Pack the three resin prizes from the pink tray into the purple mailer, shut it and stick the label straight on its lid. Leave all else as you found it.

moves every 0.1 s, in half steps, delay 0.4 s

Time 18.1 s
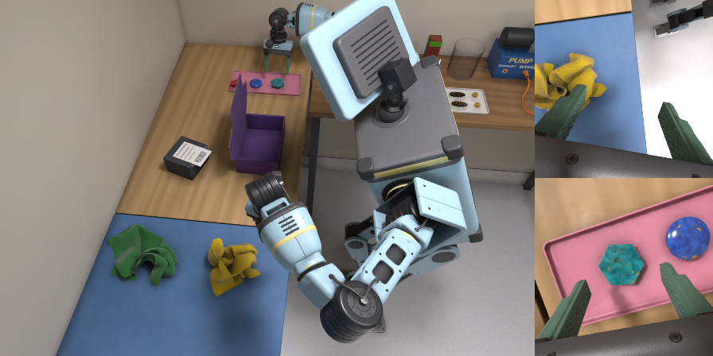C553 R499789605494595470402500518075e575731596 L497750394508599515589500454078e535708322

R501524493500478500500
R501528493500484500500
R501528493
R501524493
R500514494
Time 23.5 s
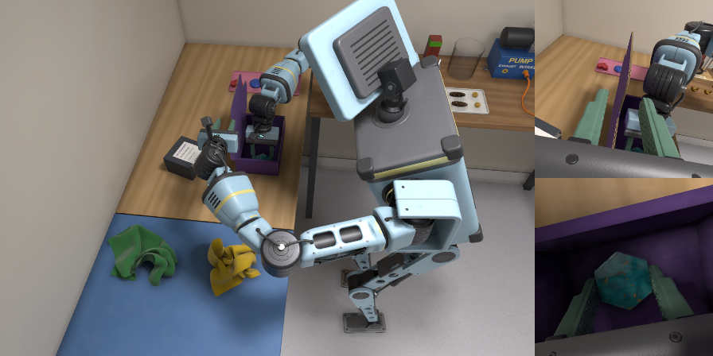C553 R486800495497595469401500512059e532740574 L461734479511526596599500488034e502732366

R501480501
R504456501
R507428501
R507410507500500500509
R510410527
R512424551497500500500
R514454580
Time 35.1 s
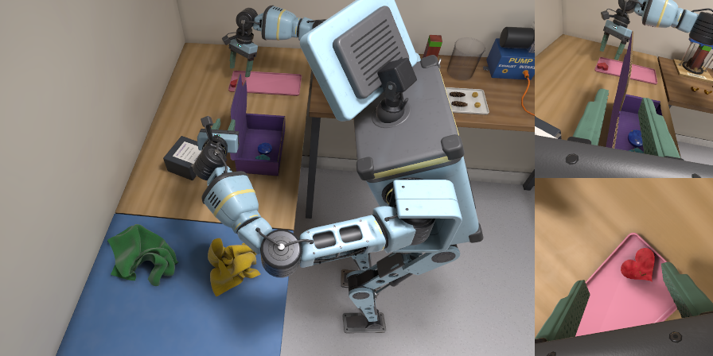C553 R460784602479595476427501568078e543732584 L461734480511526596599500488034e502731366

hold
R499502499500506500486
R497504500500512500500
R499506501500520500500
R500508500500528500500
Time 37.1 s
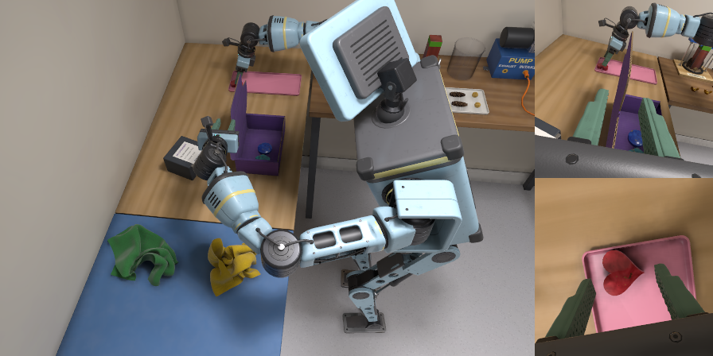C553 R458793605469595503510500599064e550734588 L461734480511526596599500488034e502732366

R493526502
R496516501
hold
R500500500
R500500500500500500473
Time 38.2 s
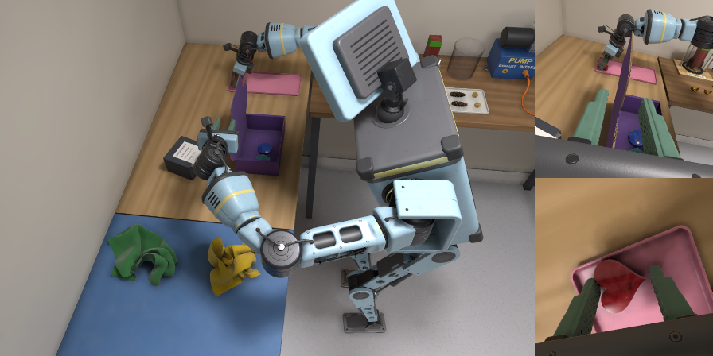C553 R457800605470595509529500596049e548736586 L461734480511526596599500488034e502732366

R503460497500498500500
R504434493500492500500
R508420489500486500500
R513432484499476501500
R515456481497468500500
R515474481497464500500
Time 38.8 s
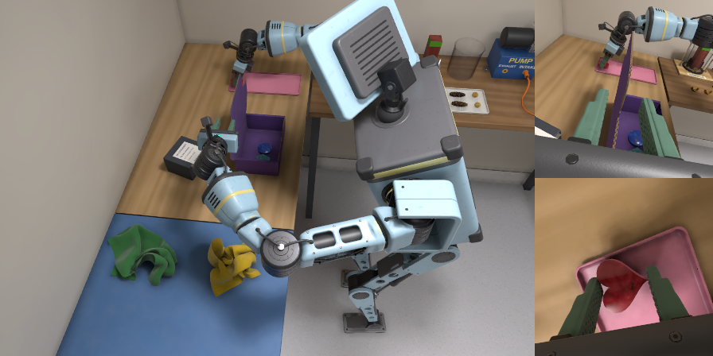C553 R457796605470595509528500596048e549735587 L461734480511526596599500488034e502732366

R514478480499462501500
R514482480499464501500
R515482481499464501500
R517482483499464501500
R517482480499464501500e511490506
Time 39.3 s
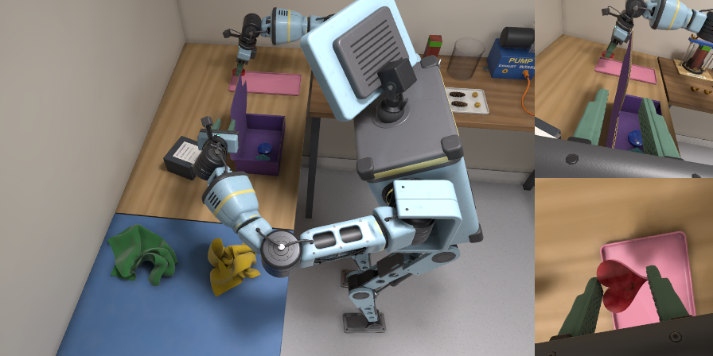C553 R460781601468595501504501600048e554730590 L461734480511526596599500488034e502732366

R517482480499464501500
R521484479497464500500
R522486474497464500500
R527490473499464501500
R532492467499464501500
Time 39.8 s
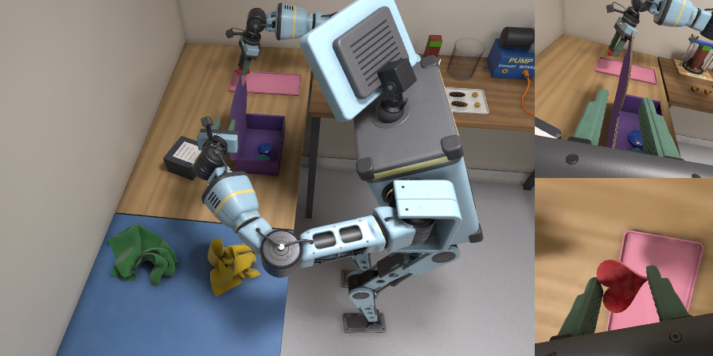C553 R465776595468594489469501595048e558729591 L461734480511526596599500488034e502732366

R536496463499464501500
R538498461499464501500
R539500457497462500500
R542500457497462500500
R542500457499464501500
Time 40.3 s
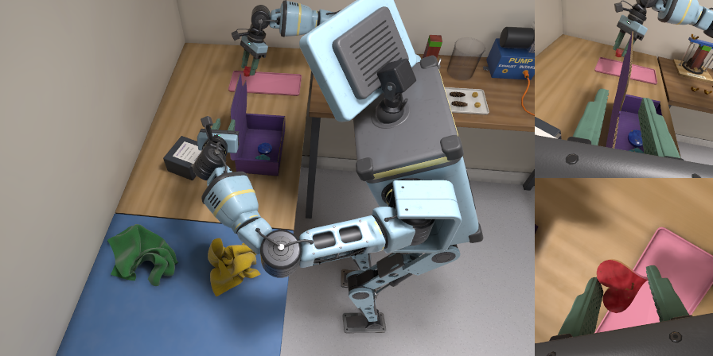C553 R472772588473594477438501579048e563728593 L461734480511526596599500488034e501732366

R542500460499464501500
R542500457497464500500
R540500453497464500500
R536500443499464501500
R529504425501468501500
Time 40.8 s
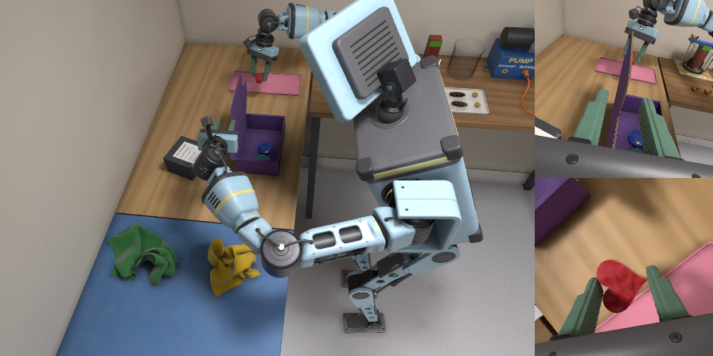C553 R483772577481593468415501553048e570729595 L461734480511526596599500488034e501732366

R520506408503474500500
R506508397504482499500e467496493
R496510395507490498500e450496488
R489510400507496498500e445498485
R490512407504498499500e440500481
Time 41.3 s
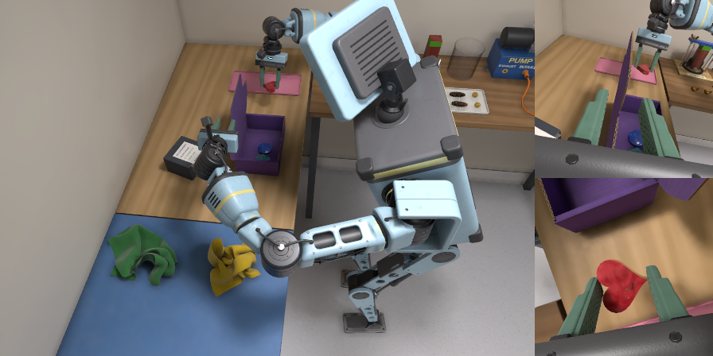C553 R493772561492593463402500522048e573729596 L461734480511526596599500488034e501732366

R491506427503498500500
R494504452503498500500
R497500477
hold
hold
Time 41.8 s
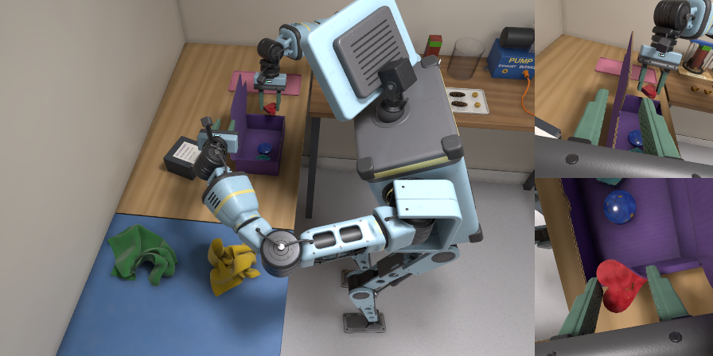C553 R493775534496595468401500512048e560729592 L461734480511526596599500488034e502732366

hold
R497516497
R494538494
R490566493
R490584493
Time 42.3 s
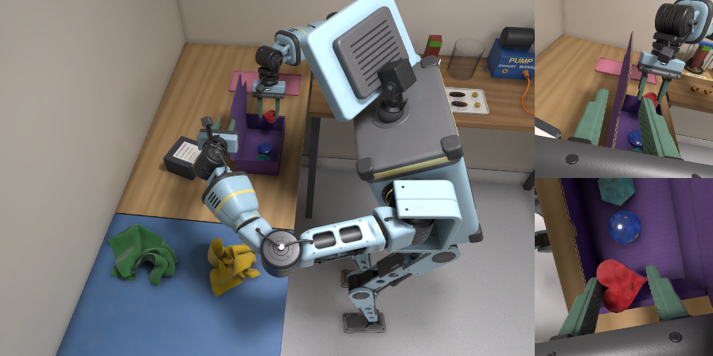C553 R492776527497595469401500511048e555729590 L461734480511526596599500488034e502732366

R493582493
R494568497
R499548499
R500528500501500501516
R500512500
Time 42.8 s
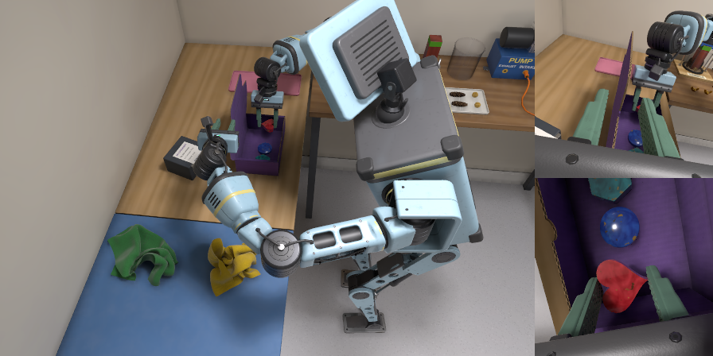C553 R490789526497595469401500511048e553733589 L461734480511526596599500488034e502732366

hold
R500500500
hold
hold
R501482501
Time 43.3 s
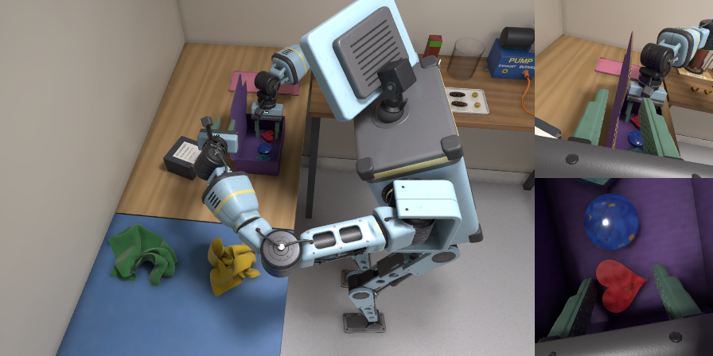C553 R489800526496595470401500511064e552737588 L461734480511526596599500488034e502732366

R504460501e509482506
R506432503e509472506
R507412504499500499470e509468506
R507402515
R506406528497500500500
R502418552492500500500
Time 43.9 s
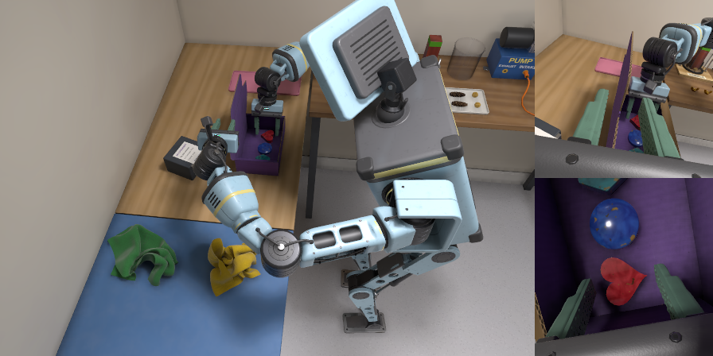C553 R490795526496595470401500511064e553735589 L461734480511526596599500488034e502732366

R500434575487500502500
R498440585487500502500
R495440585487500502500
R480438578487500502500
R460440567489500500500
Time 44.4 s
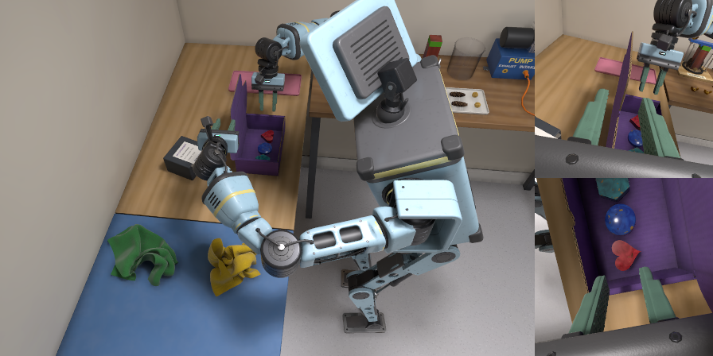C553 R491770535496594465401500511034e558728591 L461734479511526596599500488034e502732366

R437450539489500500500
R421462515492500500500e427482471
R429474501496500501500e436484471
R450486494499502501500e454488478
R476496493
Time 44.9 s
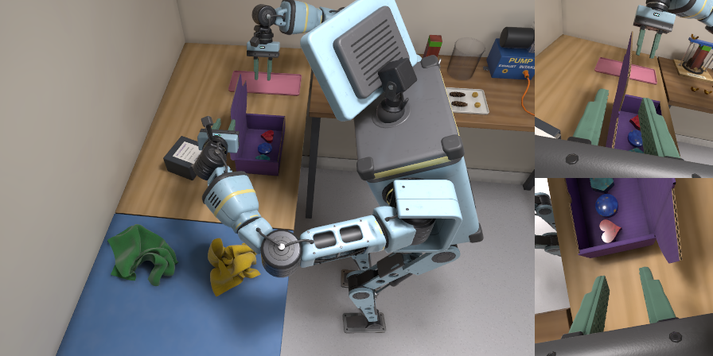C553 R485753555495589454401500511034e563726593 L462734480511526596599500488034e502732366

R494498497500500500500
hold
hold
hold
R499500499 L499500499
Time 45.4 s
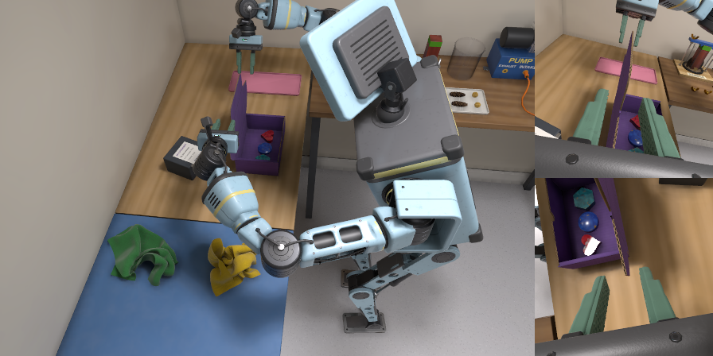C553 R472748556494587451401500512034e549723587 L461734480511526596599500488034e502732366

R497500497 L497500497 B499499500
R494500494 L497500494 B498497500
R496500493 L496500493 B497496500
R494502492 L494500492 B497495500
R493500487 L493500487 B497494500
R491500486 L491500486 B496493500
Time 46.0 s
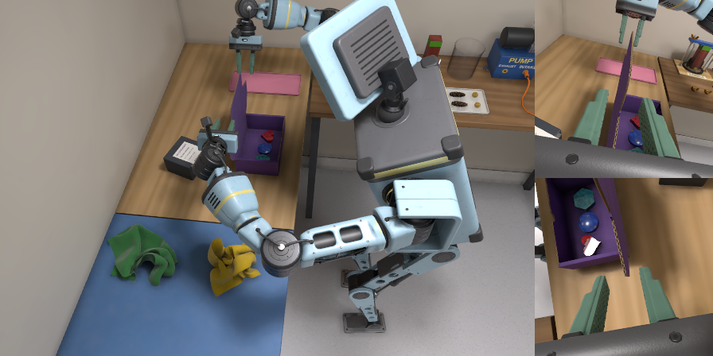C553 R472748555494587451401500512034e549723587 L461734479511526596599500488034e502732366

R490500485 L490500485 B495492500
R488500483 L490500485 B495491500
R487500482 L488500483 B495490500
R486502480 L486500480 B494490500
R486500478 L486500478 B493489500
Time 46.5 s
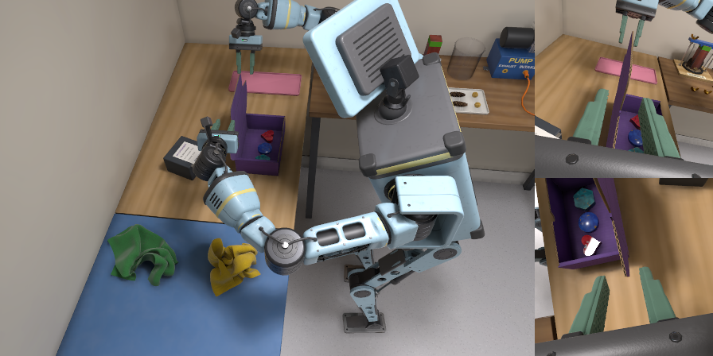C553 R472748555494587451401500511034e548723589 L461734479511526596599500488034e504732368

R487498476 L487500476 B493488500
R484500476 L486500475 B493488500
R481502476 L483500475 B493487500
R481500473 L481500473 B492486500
R483498472 L483500475 B492486500
